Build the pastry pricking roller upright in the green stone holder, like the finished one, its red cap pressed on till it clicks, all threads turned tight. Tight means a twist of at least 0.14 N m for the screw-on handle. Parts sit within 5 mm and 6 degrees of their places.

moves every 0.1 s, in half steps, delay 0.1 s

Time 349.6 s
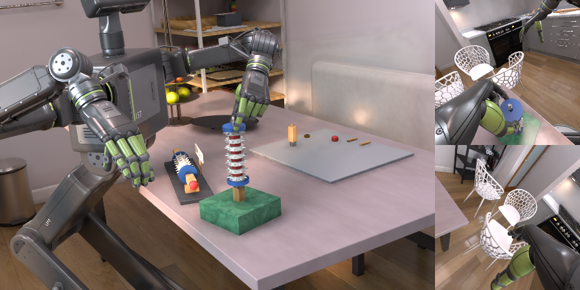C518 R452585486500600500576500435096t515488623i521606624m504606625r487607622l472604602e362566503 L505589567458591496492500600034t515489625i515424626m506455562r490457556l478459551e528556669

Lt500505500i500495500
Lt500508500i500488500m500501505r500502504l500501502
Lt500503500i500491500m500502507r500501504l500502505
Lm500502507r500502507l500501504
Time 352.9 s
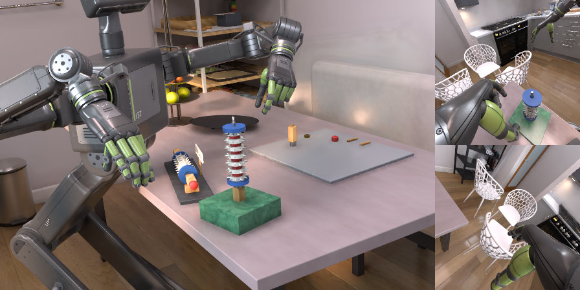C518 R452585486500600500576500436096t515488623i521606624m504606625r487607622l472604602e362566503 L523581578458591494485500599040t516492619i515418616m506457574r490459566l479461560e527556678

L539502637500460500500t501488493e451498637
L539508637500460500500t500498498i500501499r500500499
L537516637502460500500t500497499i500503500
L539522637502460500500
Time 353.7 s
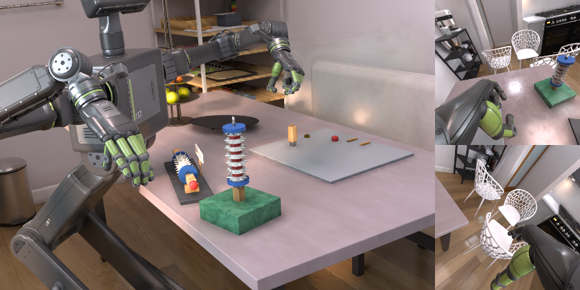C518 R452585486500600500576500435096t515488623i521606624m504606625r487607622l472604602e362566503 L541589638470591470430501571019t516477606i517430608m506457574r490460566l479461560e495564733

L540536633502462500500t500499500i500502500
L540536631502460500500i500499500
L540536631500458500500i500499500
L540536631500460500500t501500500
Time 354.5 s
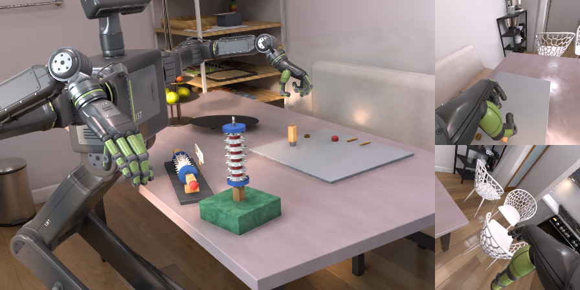C518 R451585487500600500576500436096t515488623i521606624m504606625r487607622l472604602e362566503 L559606694492590458402500519017t517476606i517430607m506457574r490460566l479461560e468568745

L533578608500458500500
L528588598502460500500
L525592584502462500500
L521586572502468500500
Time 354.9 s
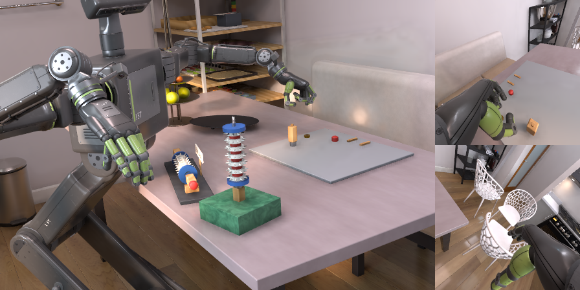C518 R451585487501600500576500436096t515488623i521606624m504606625r487607622l472604602e362566503 L565620714503590457400500493017t517476606i517430607m506457574r490460566l479461560e466567746

L519568553502478500500
L514548537
L509528521
L503512508
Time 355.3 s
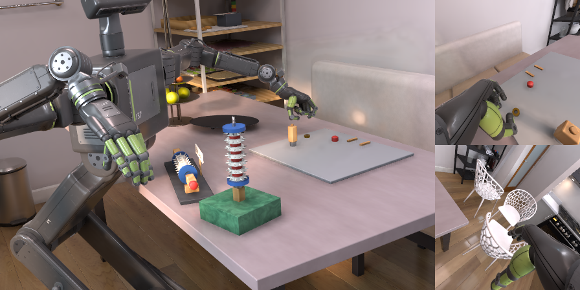C518 R451585487500600500576500436096t515488623i521606624m504606625r487607622l472604602e362566503 L570635727509591459403500477017t517476606i517430607m506457574r490460566l479461560e470568745

L502502502
L502500500500498500500
hold
hold
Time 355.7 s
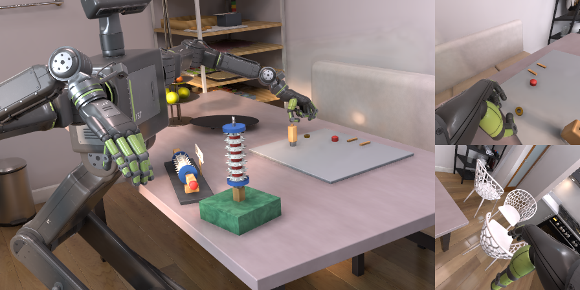C518 R451585487500600500576500435096t515488623i521606624m504606625r487607622l472604602e362566503 L570637728510591459403500476017t517476606i517430607m506457574r490460566l479461560e471568745

hold
hold
L500498496
L502500494
hold
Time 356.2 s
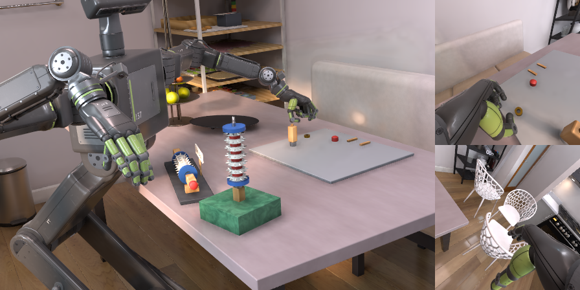C518 R451585487500600500576500435096t515488623i521606624m504606625r487607622l472604602e362566503 L570637728510591459403500476017t517476606i517430607m506457574r490460566l479461560e471568745

hold
hold
L500502494
L503508490
L505520482
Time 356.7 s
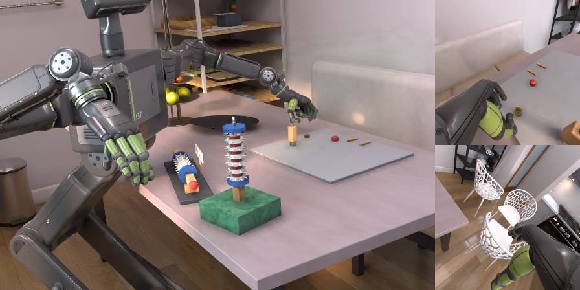C518 R451585487500600500576500436096t515488623i521606624m504606625r487607622l472604602e362566503 L570637727510591459403500476017t517476606i517430607m506457574r490460566l479461560e471568745

L508532474
L506540474
L505542480
L503534490
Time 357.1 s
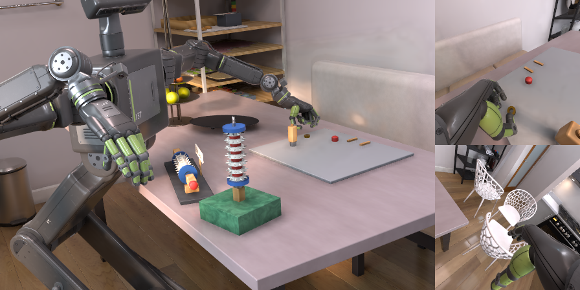C518 R451585487500600500576500436096t515488623i521606624m504606625r487607622l472604602e362566503 L571645722510591459403500476017t517476606i517430607m506457574r490460566l479461560e476569743

L500526496t500495500i500505500
L500514500
L500508498
Li500505500
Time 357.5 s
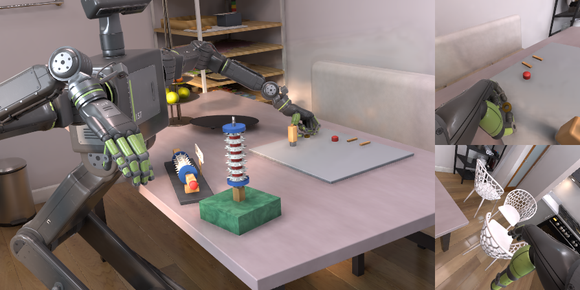C518 R451585487500600500576500435096t515488623i521606624m504606625r487607622l472604602e362566503 L572650722510591459403500476012t517472606i517434607m506457574r490460566l479461560e478569742

Lt500499500
Lt500498500i500505500
Lt500501500i500501500
Lt500498499i500502499m500500498r500500499l500499498
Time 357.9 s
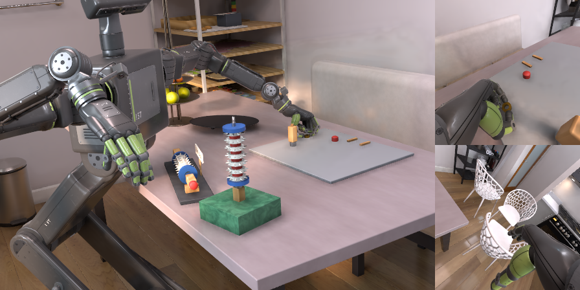C518 R451585487500600500576500435096t515488623i521606624m504606625r487607622l472604602e362566503 L572650722510591459403500476009t517471606i518438608m506457574r490460566l479461560e478570742

Li501503498m500500497r500500497l501500497
Lt501496498i501504498m500500497l501499497
Lt501497499m500500497r500500497l501499497
L502498500t500499499i500503499m500500497r500500497
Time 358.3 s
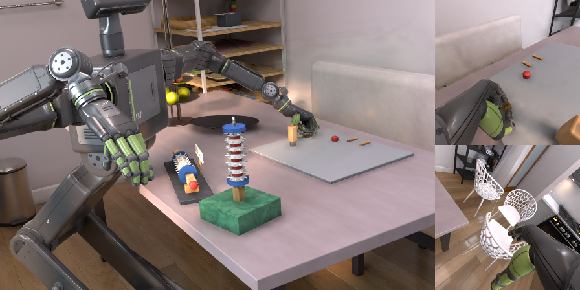C518 R451585487500600500576500435096t515488623i521606624m504606625r487607622l472604602e362566503 L572650721510591459403500476007t517470606i518438608m507457571r490460563l479461557e478570742

L502494500m500500497l500500498
L502482498r500499498
L500456496t500499500
L499428492
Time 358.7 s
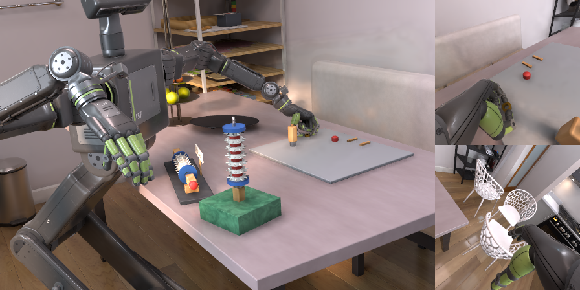C518 R451585487500600500576500435096t515488623i521606624m504606625r487607622l472604602e362566503 L572649721510591459403500476007t518470606i518438608m507457568r490459560l479460554e477569743

L491406477500502500500
L485396457500506500500
L476404432500522500500
L469420414500540500500t500498499
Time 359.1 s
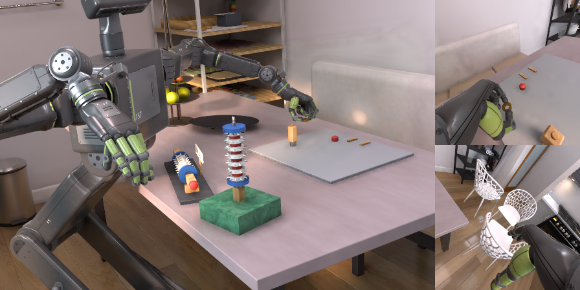C518 R451585487500600500576500435096t515488623i521606624m504606625r487607622l472604602e362566503 L569628715509591459402500479007t518470607i518438608m507457567r490459560l479460554e468566745

L464440400500552500500i501504499m500499500
L463452391498554500500m500499499l500499500
L461460385498554502500t500497498i501506498m500499498r499499499l500499499
L459462385498552502500r499499498
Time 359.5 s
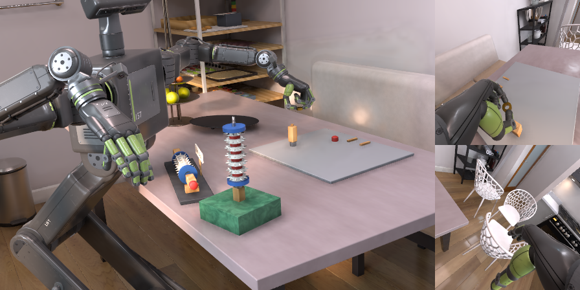C518 R451585487500600500576500435096t515488623i521606624m504606625r487607622l472604602e362566503 L561617697496591458401500511008t518470607i518438608m507456567r490459560l479460554e468566745

L459462385498552500500l500500499
L459462387500552500500m500500499l500500499
L459462387500552500500
L459462385498552502500
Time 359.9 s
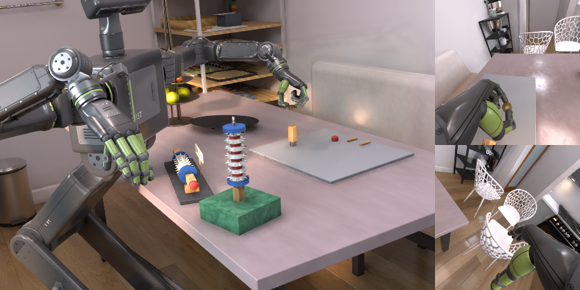C518 R451585487500600500576500435096t515488623i521606624m504606625r487607622l472604602e362566503 L550608670479591464414500552008t518469606i518438608m507455565r490458558l478459553e479567742

L459462385498552502500
L459462387500552500500t500498499i501504498
L459462387500552500500m500500501r500500501l501500501
L457462387498550502500m500501502
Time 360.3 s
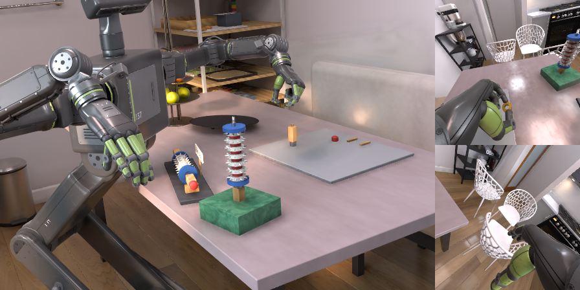C518 R451585487500600500576500435096t515488623i521606624m504606625r487607622l472604602e362566503 L542601649468591474437500577008t518469606i518438608m507455565r490458558l478459552e492568735

L457462387498550502500r500501502l501501502
L457462387500552500500m500500502
L457462385500550500500e576458403
L455460387498544500500e567448398
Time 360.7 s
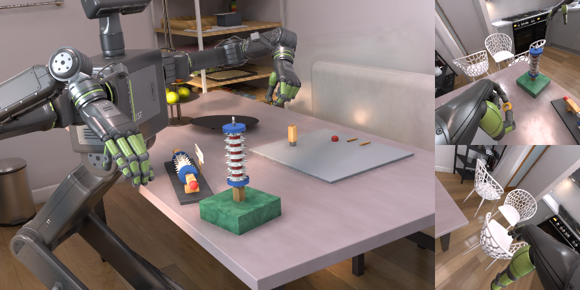C518 R452585486500600500576500435096t515488623i521606624m504606625r487607622l472604602e362566503 L532593625460591488470500596007t518469607i518438608m507456567r490459560l479460554e510568719

L455460389498526500500e552464405
L455464391e540474412
L455464391498502500500e532470412
L455472391e526470407
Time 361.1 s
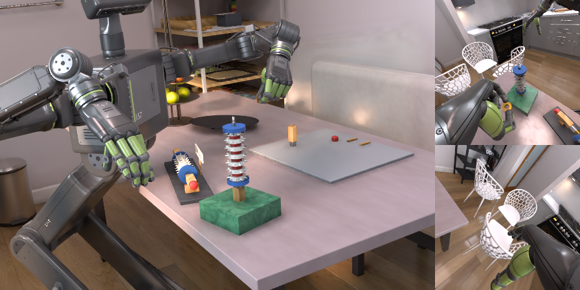C518 R452585486500600500576500435096t515488623i521606624m504606625r487607622l472604602e362566503 L522585601458591497492500600007t518469607i518438608m507456568r490459560l479460555e522559698

L455482393
L456492399
L465502418500498500500
L474506440i501505498
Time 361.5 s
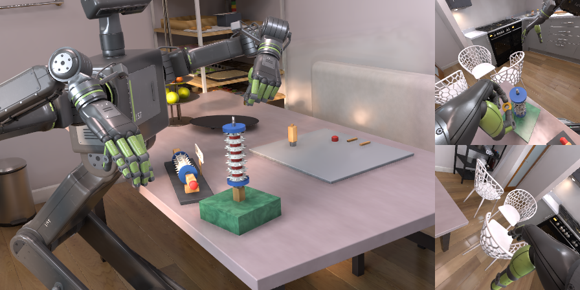C518 R452585486500600500576500435096t515488623i521606624m504606625r487607622l472604602e362566503 L512581578458591497492500600007t518469607i518438608m507456568r490459560l479460555e527554678

L484504467m500500499r500500499l500499499e500492468
L493502486t499499499i500504498
Lm500501500r500499500l501500500
Lm500500501r500500501l501500501
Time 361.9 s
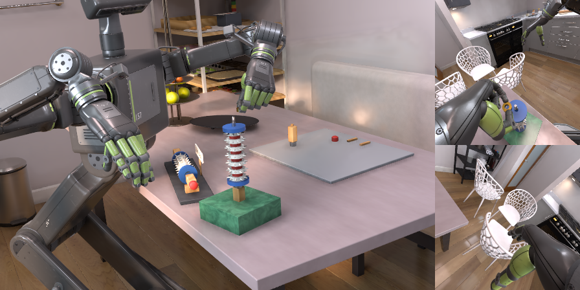C518 R452585486500600500576500436096t515488623i521606624m504606625r487607622l472604602e362566503 L508582569458591497492499600007t518469607i518438608m507456567r490459559l478459554e527552669

hold
L500498502
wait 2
L498498504
L498498506
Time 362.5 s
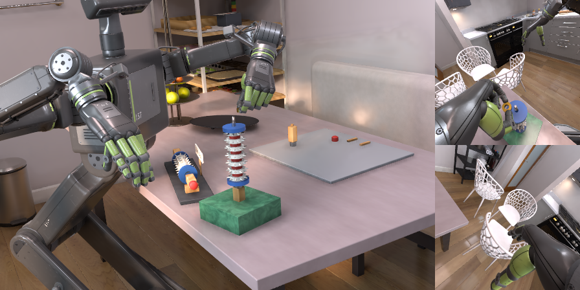C518 R452585486500600500576500436096t515488623i521606624m504606625r487607622l472604602e362566503 L508582568458591497491500600007t517470607i518438608m507456568r490459560l479459555e527552669

hold
hold
hold
L496498502
L490500501
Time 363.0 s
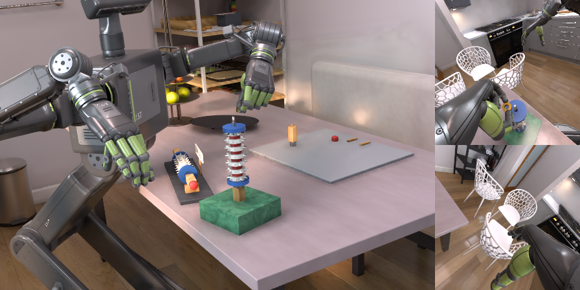C518 R452585486500600500576500435096t515488623i521606624m504606625r487607622l472604602e362566503 L508582569458591497492500600007t517470607i518438608m507456568r490459560l479459555e527552670

L480502501
L476506498
L480506499
L490508499
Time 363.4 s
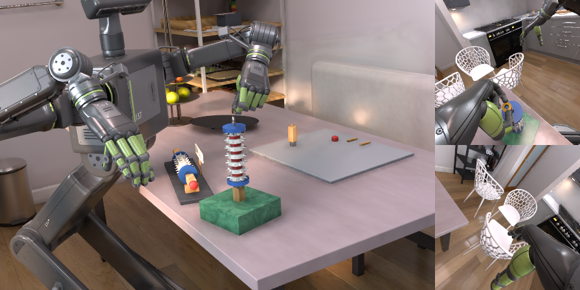C518 R452585486500600500576500435096t515488623i521606624m504606625r487607622l472604602e362566503 L504583568458591497492500600007t517470607i518438608m507456568r490459560l479459555e527552669

L496514502
L498520502
L500524502
L500524502t500499499i500503498
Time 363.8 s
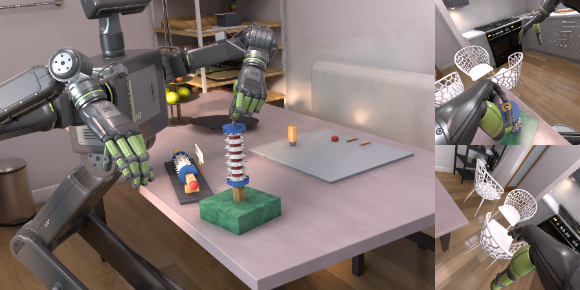C518 R452585486500600500576500435096t515488623i521606624m504606625r487607622l472604602e362566503 L503586568458591497492500600007t517470607i518438608m507456568r490459560l479459555e527553669

L500518504t500499500i500501500
L500510504t500501500i500499500
Lt500504501i500497500
Lt500506500i500495499
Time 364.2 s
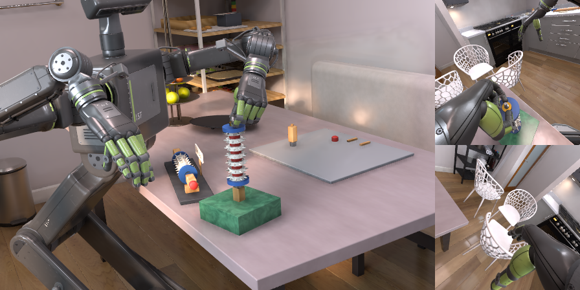C518 R452585486500600500576500436096t515488623i521606624m504606625r487607622l472604602e362566503 L503590568458591497492500600009t517470607i518437609m507456568r490459560l479459555e528556670

Lt499507500i499492499m500500503r500500502l500500502
Lt500503499i499495499m500501504r500501503
Lt500503500i499496500m500501505r500502503
L500492502r500501503l500500502
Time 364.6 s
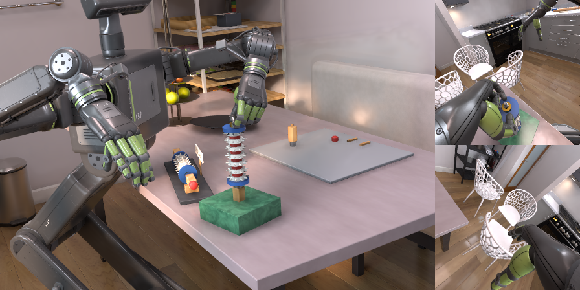C518 R452585486500600500576500436096t515488623i521606624m504606625r487607622l472604602e362566503 L503590568458591497492500600019t517477607i517430608m507456571r490459562l479460556e528556670

L504486502t500501500
L520476503e498488500
L540470507r500500501l500501501e498488500
L558472508m500500501
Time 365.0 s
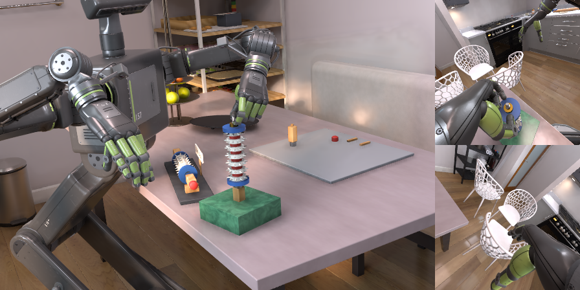C518 R452585486500600500576500436096t515488623i521606624m504606625r487607622l472604602e362566503 L505588568458591497492500600021t517478607i517428608m507457574r490460565l478460558e527555670

L564478508
L550486507l501501501
L528492504
L510496503
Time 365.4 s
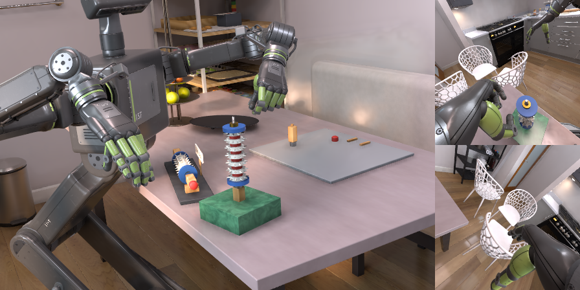C518 R452585486500600500576500436096t515488623i521606624m504606625r487607622l472604602e362566503 L517583569458591497492500600021t517478607i517428608m507457574r490460566l479461559e527555669

L502498502
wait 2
Lt500501501i500499502
Lt501505508i499492510
Lt502517516i498480516
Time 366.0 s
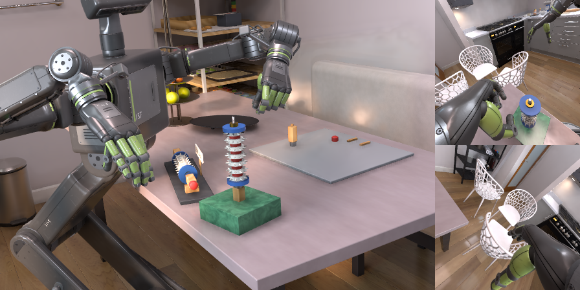C518 R452585486500600500576500435096t515488623i521606624m504606625r487607622l472604602e362566503 L518583569458591497492500600024t517480609i516425612m507457574r490460566l479461560e527555669

Lt500527515i499474513
Lt499527507i500480505
Lt498516501i501489500
Lt498507499i501494499
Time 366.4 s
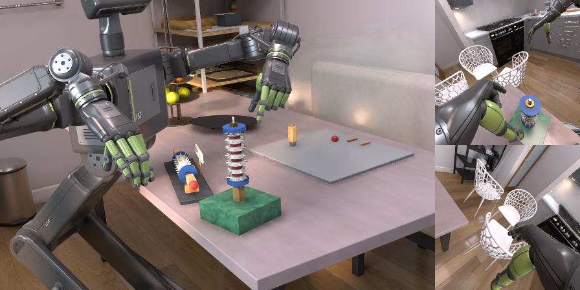C518 R452585486500600500576500435096t515488623i521606624m504606625r487607622l472604602e362566503 L518583569458591497492500600065t517508624i515399625m507457574r490460566l479461560e527555669

Lt498503499i500497499
Lt499502500
Lt500499501i500502501
L500498506t500482502i500518502
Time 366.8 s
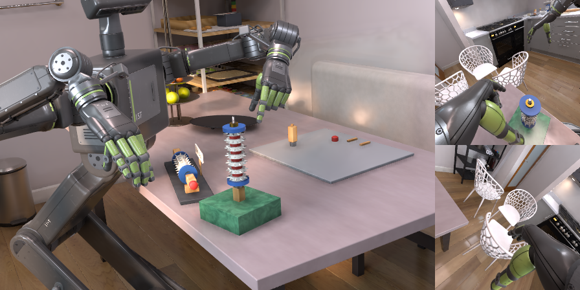C518 R452585486500600500576500435096t515488623i521606624m504606625r487607622l472604602e362566503 L518583569458591497492500600071t515512623i515395624m507457574r490460566l479461560e527555669

L503500512t500483502
L508506535500492498500t500488500
L514510565500478496500i500509500e491490580
L522514596501460492500i500510500
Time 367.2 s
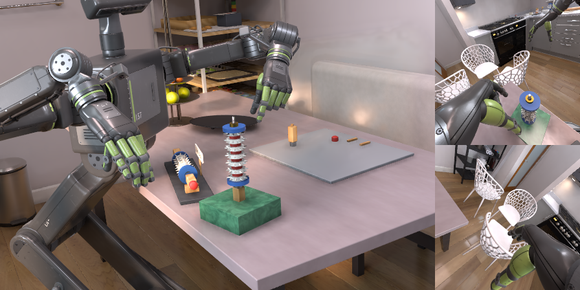C518 R452585486500600500576500435096t515488623i521606624m504606625r487607622l472604602e362566503 L519584574459591495487500599045t515495627i515413626m507457574r490460566l479461560e527555672

L527520616503448490500t500498498i500510500
L528522626505442490500t500490500i500504500
L528524628507440490500t500488500i500505500
L528524626509438491500t500489500e435498614
